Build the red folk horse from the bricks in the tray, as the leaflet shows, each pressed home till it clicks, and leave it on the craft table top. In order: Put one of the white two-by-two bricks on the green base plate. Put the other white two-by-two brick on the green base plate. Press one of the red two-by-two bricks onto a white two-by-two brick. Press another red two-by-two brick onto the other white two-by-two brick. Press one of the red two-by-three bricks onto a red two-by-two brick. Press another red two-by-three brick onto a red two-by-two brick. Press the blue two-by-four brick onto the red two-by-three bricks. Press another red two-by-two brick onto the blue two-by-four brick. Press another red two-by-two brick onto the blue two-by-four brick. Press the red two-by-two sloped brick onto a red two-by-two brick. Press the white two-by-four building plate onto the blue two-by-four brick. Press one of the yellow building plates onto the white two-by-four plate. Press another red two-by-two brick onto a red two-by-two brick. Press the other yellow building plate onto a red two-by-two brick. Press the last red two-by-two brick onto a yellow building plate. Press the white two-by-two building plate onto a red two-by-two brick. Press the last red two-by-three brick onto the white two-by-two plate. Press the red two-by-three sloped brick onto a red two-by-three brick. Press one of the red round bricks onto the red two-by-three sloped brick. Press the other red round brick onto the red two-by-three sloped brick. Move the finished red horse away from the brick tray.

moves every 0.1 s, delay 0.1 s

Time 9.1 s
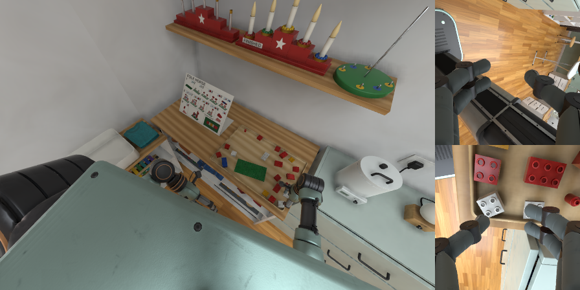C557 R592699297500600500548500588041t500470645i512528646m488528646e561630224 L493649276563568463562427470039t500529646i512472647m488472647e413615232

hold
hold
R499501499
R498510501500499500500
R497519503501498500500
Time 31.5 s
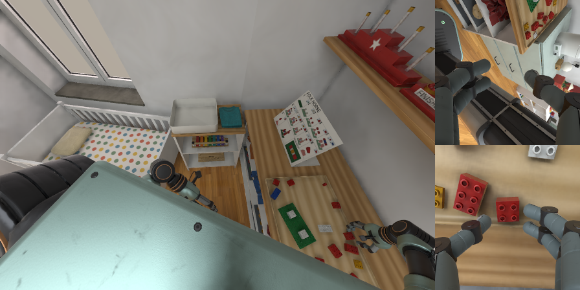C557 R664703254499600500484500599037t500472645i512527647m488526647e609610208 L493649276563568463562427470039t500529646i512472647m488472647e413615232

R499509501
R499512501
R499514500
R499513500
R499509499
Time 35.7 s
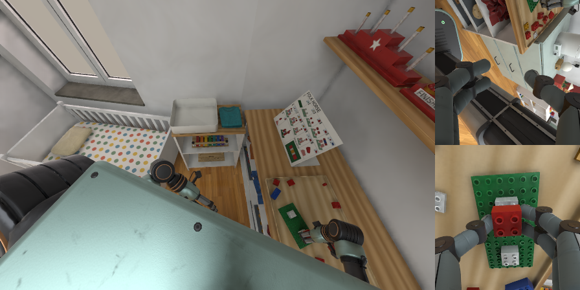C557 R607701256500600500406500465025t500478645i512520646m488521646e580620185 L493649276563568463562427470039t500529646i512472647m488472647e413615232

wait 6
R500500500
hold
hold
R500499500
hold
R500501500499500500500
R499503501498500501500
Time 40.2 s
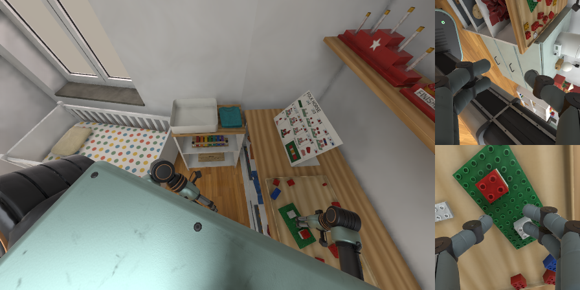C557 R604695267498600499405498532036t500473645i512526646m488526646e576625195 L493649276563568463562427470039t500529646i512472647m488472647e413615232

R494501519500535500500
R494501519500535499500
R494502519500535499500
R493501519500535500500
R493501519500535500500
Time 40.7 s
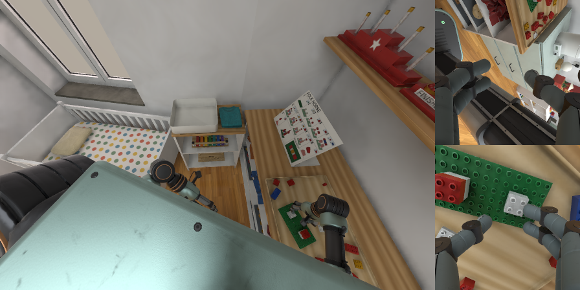C557 R601696278499600500445499583036t500473645i512526646m488526646e571628206 L493649276563568463562427470039t500529646i512472647m488472647e413615232

R494501519500536500500
R494502519500535500500
R494502519500534499500
R494501518500534499500
R493501519500535500500
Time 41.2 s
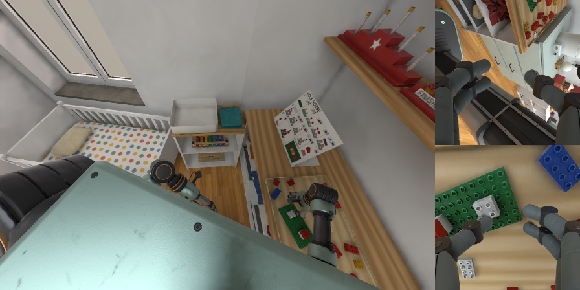C557 R597697289500600500508500600036t500473645i512526646m488526646e566630217 L493649276563568463562427470039t500529646i512472647m488472647e413615232

R494501519500535500500
R494501519500534500500
R494501519500534500500
R494501519500536500500
R493501518500536500500
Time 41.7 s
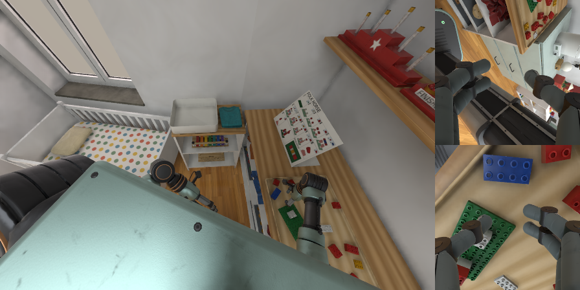C557 R594698299500600500568500574036t500473645i512526646m488526646e563629228 L493649276563568463562427470039t500529646i512472647m488472647e413615232

R494501518500535499500
R494501519500534500500
R494501519500534500500
R494501518500535500500
R494501518500536500500
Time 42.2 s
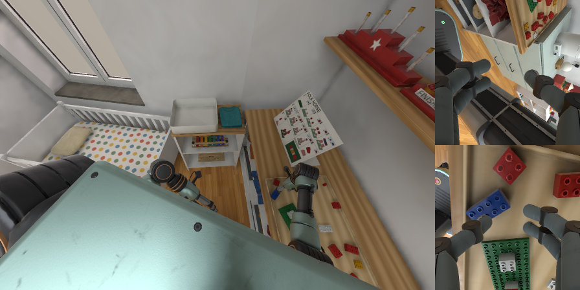C557 R591699310500600499599500517036t500473645i512526646m488526646e562627239 L493649276563568463562427470039t500529646i512472647m488472647e413615232

R494502518501535500500
R495503516501530500500
R495504513500525500500
R496504510500519500500
R498503506500513500500
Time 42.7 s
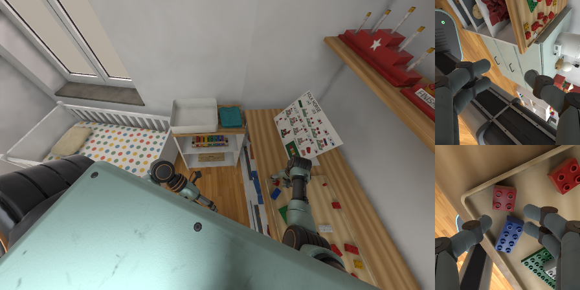C557 R588701319500600499592500462036t500473645i512526646m488526646e562623247 L493649276563568463562427470039t500529646i512472647m488472647e413615231

R499503503500507500500
R499502500
hold
R500500498501500500500
hold
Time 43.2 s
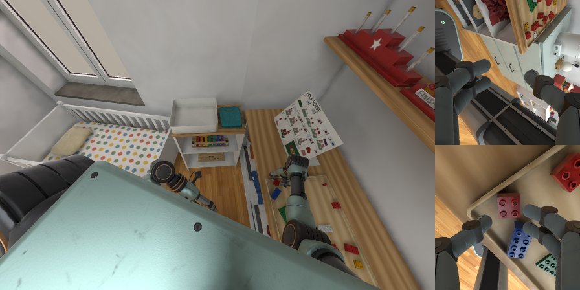C557 R588703320500600499589500454036t500473645i512526646m488526646e562623248 L493649276563568463562427470039t500529646i512472647m488472647e413615231

hold
R502504500
R502509501
R501513500
R501514500
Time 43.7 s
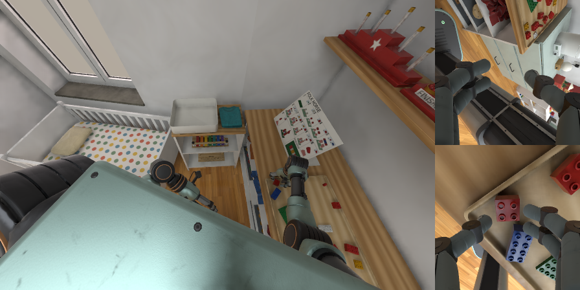C557 R588706321500600500588500453036t500473645i512526646m488526646e563622250 L493649276563568463562427470039t500529646i512472647m488472647e413615231

R500513499
R500510499
hold
R500500499
hold
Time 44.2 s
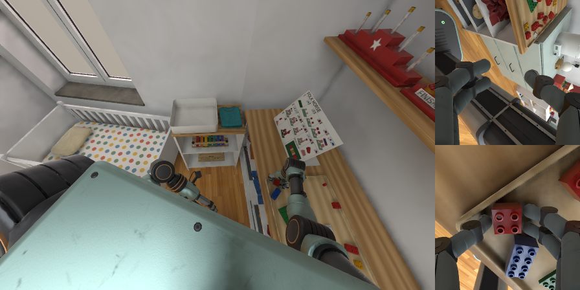C557 R588711321500600500588500453036t500473645i512526646m488526646e565621252 L493649276563568463562427470039t500529646i512472647m488472647e413615231

hold
Rt500504500i500496500m500497500
Rm500496500
Rt500504500i500496500
Rt500504500i500495500m500496500
Rt500499500i500501500m500496500
Rt500505499i500497499
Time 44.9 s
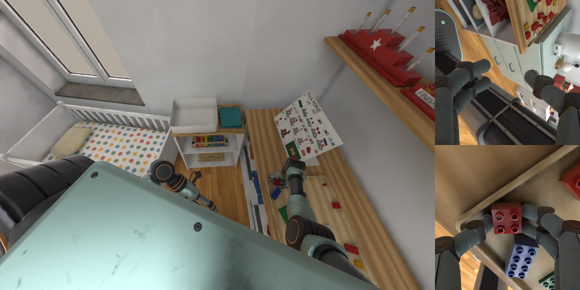C557 R588711321500600500588500453029t500477646i512522647m488523646e565621252 L493649276563568463562427470039t500529646i512472647m488472647e413615231

Rt500515494i500489496m500490497
Rt500525490i500482494m500484494
Rt500526489i500480493m500481493
Rt500525489i500479493m500480493
hold
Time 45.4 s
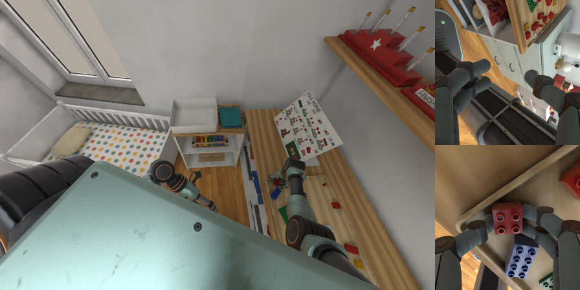C557 R588711321500600500589500453025t500479645i512522646m488522646e565621251 L493649276563568463562427470039t500529646i512472647m488472647e413615231

hold
R502486492500497500500m500480492
R503474484500492500500
R505473475500487500500
R508478467500483500500
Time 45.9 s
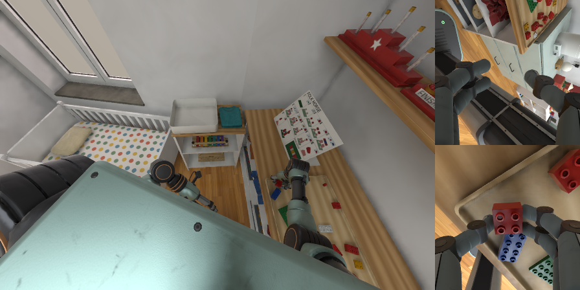C557 R589703315500600500593500463025t500479645i512522646m488522646e562625242 L493649276563568463562427470039t500529646i512472647m488472647e413615231

R511485458500477500500
R511491453500474500500
R512494450499473500500
R512494451499473500500
R511498456500476500500
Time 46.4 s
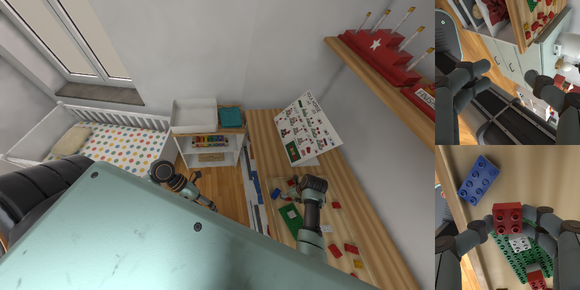C557 R596698290500600500599500510025t500479645i512522646m488522646e564630218 L493649276563568463562427470039t500529646i512472647m488472647e413615232

R508502464500480500500
R506505474500485500500
R504507481500490500500
R502507491500495500500
R501507497
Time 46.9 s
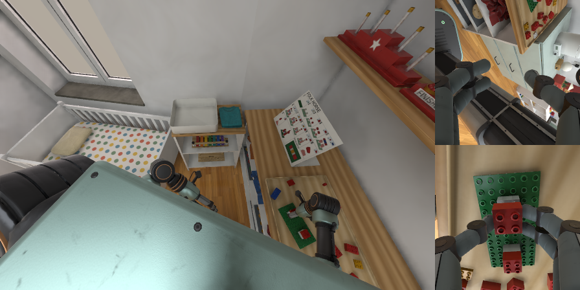C557 R599701277500600500594500535025t500479645i512522646m488522646e568629205 L493649276563568463562427470039t500529646i512472647m488472647e413615232

R500505499
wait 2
R500499500
hold
R500501500500500499500
R501503500501500499500
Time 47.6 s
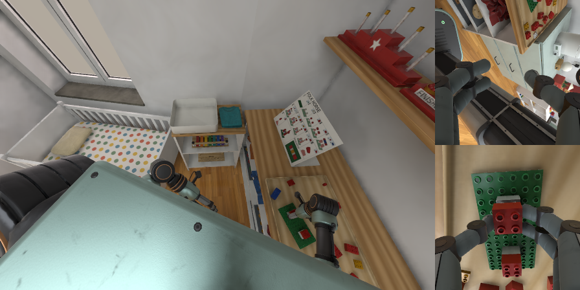C557 R599702277500600500594500535025t500479645i512522646m488522646e568629206 L493649276563568463562427470039t500529646i512472647m488472647e413615232

R501503499501500499500
R500503499
R499503500
R500503500
hold
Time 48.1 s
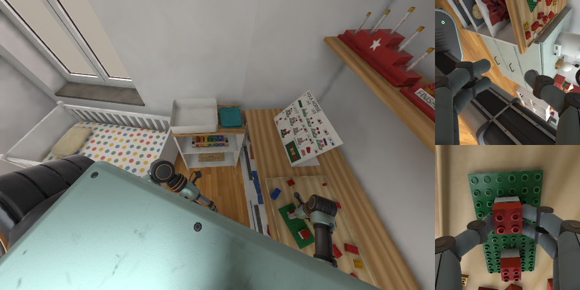C557 R599704277502600501594498535025t500479645i512522646m488522646e567629206 L493649276563568463562427470039t500529646i512472647m488472647e413615232

hold
R500502499
R500504499
R500506499
R500508499
R500508499
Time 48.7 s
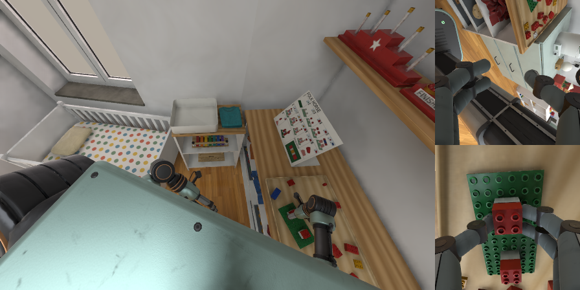C557 R600705278502600501594498535025t500479645i512521646m488521646e568629206 L493649276563568463562427470039t500529646i512472647m488472647e413615232

R500509499
hold
hold
hold
R500504499t500513495i500489497m500490497
R500501499t500501500i500500501m500500501
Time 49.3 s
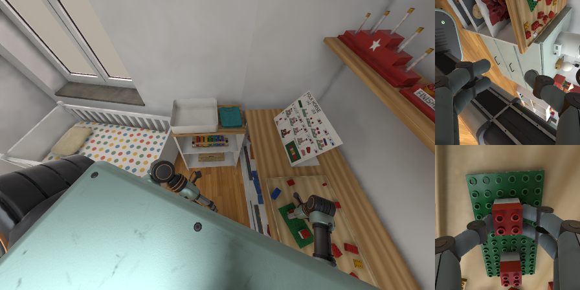C557 R600706278502600502594498535025t500479644i512521646m488521646e568629207 L493649276563568463561427470039t500529646i512472647m488472647e414615232

R500500499t500499500i500501500m500501500
Rt500498500i500503500m500502500
Rt500497500i500503500m500503500
R499498499t500497500i500504500m500504500
R500486500t500497500
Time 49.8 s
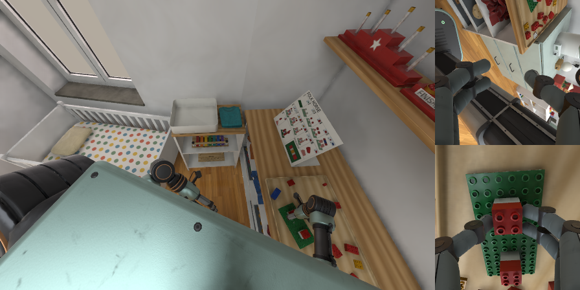C557 R599705277502600501594498535033t500475645i512525647m488525646e567629206 L493649276563568463562427470039t500529646i512472647m488472647e413615232

R500475498500499500500t500497500i500503500
R501472492500495500500
R502475484500491500500t500498501m500501501
R503481475500486500500
R504487467499480500500m500501500
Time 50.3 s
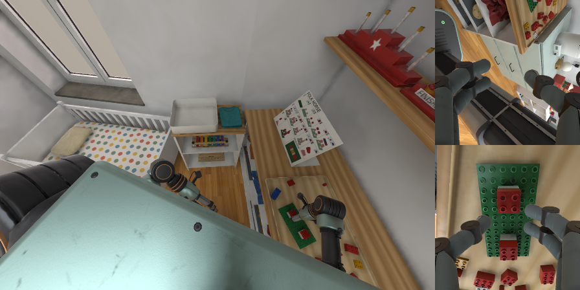C557 R600693273502600501590498544040t500471645i512528647m488528647e571626196 L493649276563568463562427470039t500529646i512472647m488472647e413615232

R505492457499474501500
R506497450500470501500
R506501447500468500500
R506504447500468500500
R506508448499469501500
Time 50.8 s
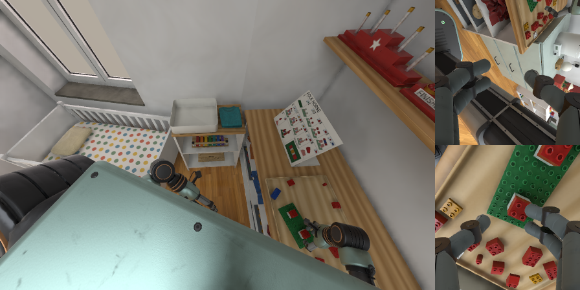C557 R603691248501600501555499583040t500471646i512528647m488528646e587609170 L493649276563568463562427470039t500529646i512472647m488472647e413615232

R506511450499470500500
R505514456499473500500
R504516464500478500500
R503516473500483500500
R502513482500488500500
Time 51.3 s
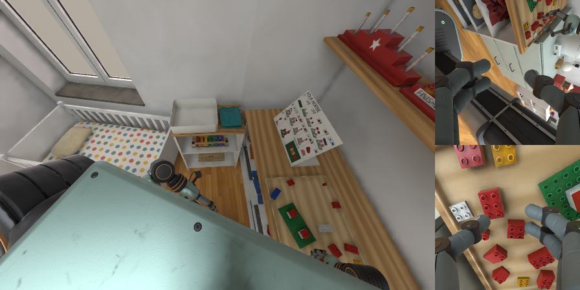C557 R606699224500600501508499600040t500471646i512528647m488528646e594594160 L493649276563568463562427470039t500529646i512472647m488472647e413615232

R501510491
R500507497499498500500
hold
hold
hold
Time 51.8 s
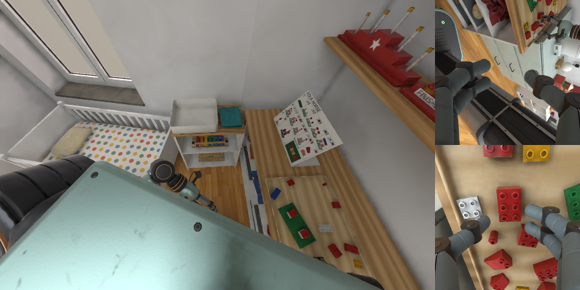C557 R606703220500600500500500600040t500471646i512528647m488528646e592595160 L493649276563568463562427470039t500529646i512472647m488472647e413615232

R500505501
R500510502
R500513502
R500514501
R499513500
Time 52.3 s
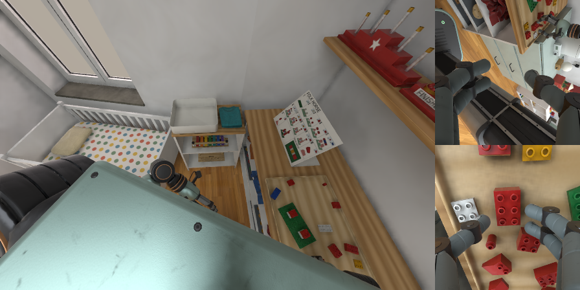C557 R606708221500600500500500600040t500471646i512528647m488528646e587601162 L493649276563568463562427470039t500529646i512472647m488472647e413615232

R499510500
R499505500
hold
hold
Rt500505500i500496500m500496500
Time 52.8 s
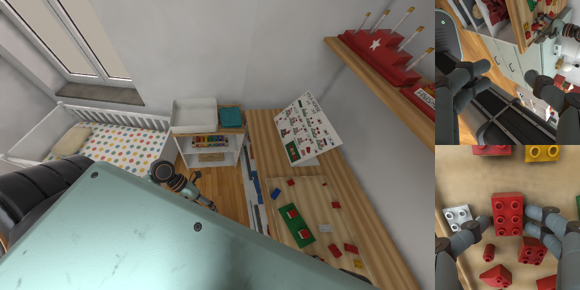C557 R606711221500600500500500600040t500471646i512528647m488528646e585603163 L493649276563568463562427470039t500529646i512472647m488472647e413615232

Ri500490500m500489500
Rt500506500i500495500
Rt500506500i500495500m500495500
Rt500505498i500497499m500498499
Rt500515494i500489496m500491496
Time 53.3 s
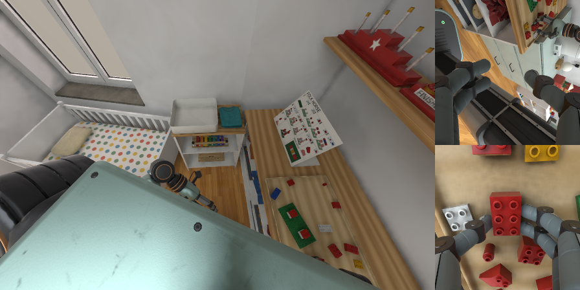C557 R606711221500600500500500600029t500476646i512522647m488521647e585603163 L493649276563568463562427470039t500529646i512472647m488472647e413615232

Rt500523490i500482493m500483493
Rt500524490i500481493m500481493
Rt500524489i500480493m500481493
Rt500524489m500480493
hold
R500498501500501500500
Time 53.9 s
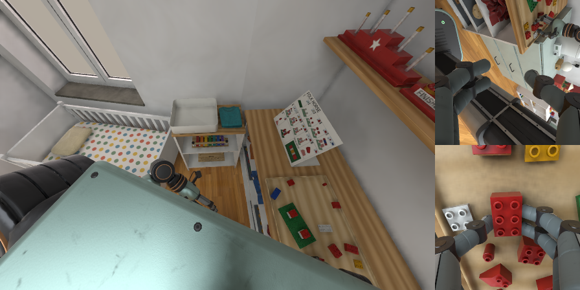C557 R606711221500600500500500600025t500478645i512521646m488521646e585603163 L493649276563568463562427470039t500529646i512472647m488472647e413615232

R500489505500505500500
R500479510500509500500
R500477515500514500500
R501480520500520500500
R501485526500526500500
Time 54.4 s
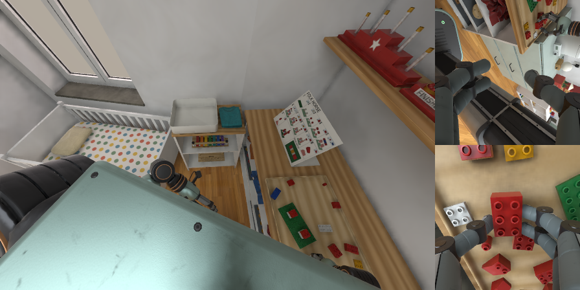C557 R606703226500600500517500599025t500478645i512521646m488521646e590601163 L493649276563568463562427470039t500529646i512472647m488472647e413615232

R500488530500529500500
R500489533500531500500
R501490533500532500500
R501490533500532500500
R500491530500530500500
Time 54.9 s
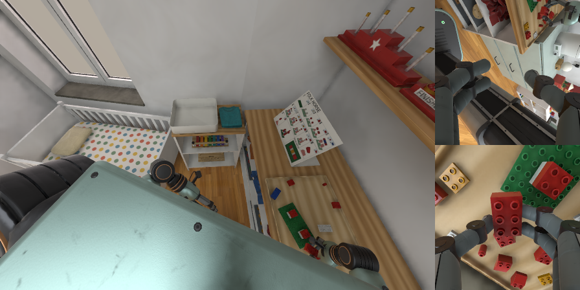C557 R607697243500600500567500574025t500478645i512521646m488521646e587611173 L493649276563568463562427470039t500529646i512472647m488472647e413615232

R500494528500527500500
R500497523500523500500
R500500517500517499500
R500502511500511499500
R500504506500506500500
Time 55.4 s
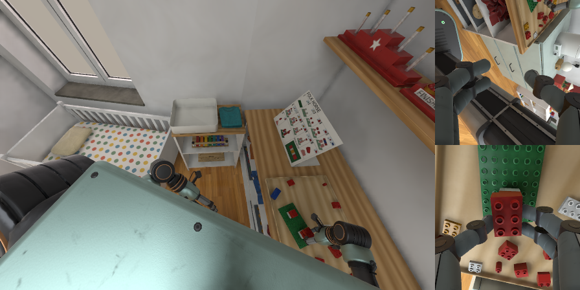C557 R607696255500600500592500539025t500478645i512521646m488521646e583618183 L493649276563568463562427470039t500529646i512472647m488472647e413615232

R500505501
hold
hold
hold
R499501500500500499500
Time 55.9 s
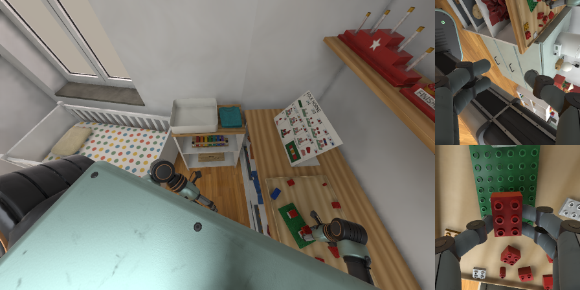C557 R608697256500600500593500536025t500478645i512521646m488521646e582619184 L493649276563568463562427470039t500529646i512472647m488472647e413615232

R499503500501500499500
R499504499
R500504499
R500503500
R500502501
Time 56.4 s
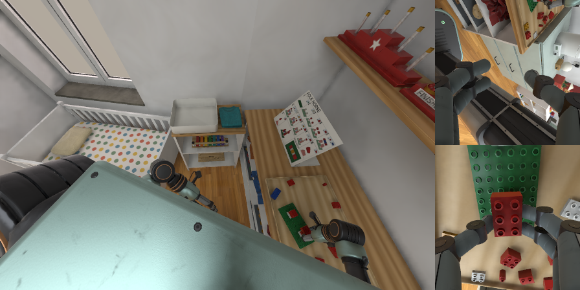C557 R608699256501600501593499536025t500478645i512521646m488521646e581620184 L493649276563568463562427470039t500529646i512472647m488472647e413615232

R499502500
hold
hold
R499503500
R499505500
R499506499
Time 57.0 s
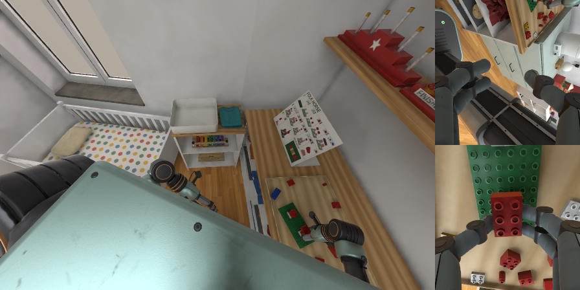C557 R608700256501600501593499536025t500479644i512521646m488521646e581620184 L493649276563568463562427470039t500529646i512472647m488472647e413615232

R499508499t500523490i500479492m500479492
R500508500
R499509499
R499509499t500525489i500481493m500481493
hold
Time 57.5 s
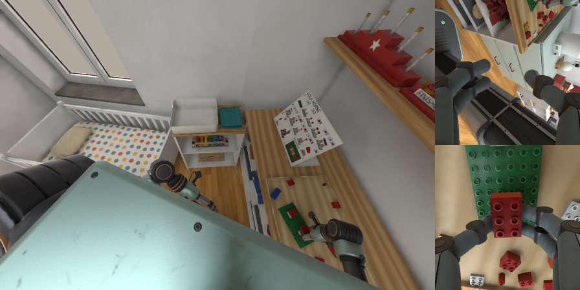C557 R608701257502600501593498536025t500478644i512521646m488520645e581620185 L493649276563568463561427470039t500529646i512472647m488472647e414615232

hold
R500505499t500513496i500490497m500490497
R500501499t500499500i500499500m500499500
R500501500t500498500i500501500m500501500
R499501500t500498500i500502500m500502500
Rt500497500i500503500m500503500
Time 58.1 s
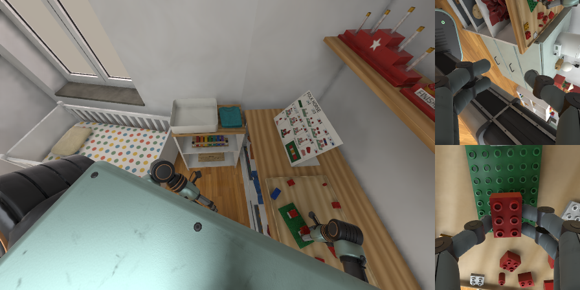C557 R607701256501600501593499536030t500476644i512523646m488523646e580620184 L493649276563568463562427470039t500529646i512472647m488472647e413615232

R500497499500499500500t500492500i500509500m500509500
R508483497500496500500t500487501i500513501m500513501
R518470494500491500500
R529472491500486500500
R537483488500482500500m500503500
